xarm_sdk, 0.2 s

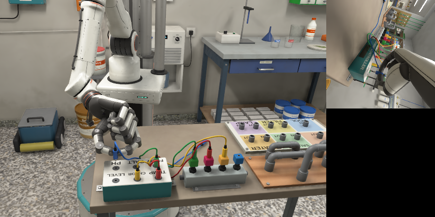R 739 119 106, 94 12 -32, -10 99 6, 0, tips 25 53 154, 28 79 156, 9 64 88, -14 61 79, -31 60 72. Base. Camera 1348 288 547, -90 -7 -43, -9 100 3
arm.set_servo_cartesian([739.1, 119.4, 106.5, 169.7, 70.7, 176.1])
arm.set_gripper_position(0)
arm.move_thumb(25.2, 53.2, 154.0)
arm.move_index(28.3, 79.3, 156.5)
arm.move_middle(9.1, 63.9, 88.3)
arm.move_ring(-14.3, 60.9, 79.2)
arm.move_little(-31.4, 59.6, 71.9)
base.move(0.0, 0.0, 0.0)

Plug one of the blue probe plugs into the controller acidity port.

arm.set_servo_cartesian([738.7, 119.8, 107.3, 169.5, 70.7, 175.9])
arm.set_gripper_position(1)
arm.move_thumb(26.1, 61.2, 150.5)
arm.move_index(27.7, 70.8, 152.0)
arm.move_middle(9.1, 64.0, 88.7)
arm.move_ring(-14.5, 61.3, 78.9)
arm.move_little(-30.4, 58.9, 72.2)
